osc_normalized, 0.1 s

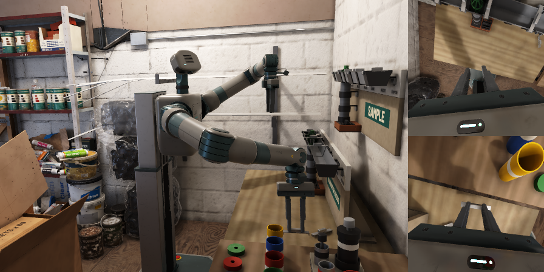R 588 -424 83, 3 -20 -98, -100 -9 -1, 35. L 481 207 447, 0 0 -100, 38 -92 0, 36. Base. Camera 516 -1573 640, -22 96 -18, 98 22 -3

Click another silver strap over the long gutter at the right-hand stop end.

[0.000, 0.004, 0.145, 0.000, 0.000, 0.000, 0.59, 0.000, 0.000, 0.000, 0.000, 0.000, 0.000, 0.44, 0.000, 0.000, 0.000]
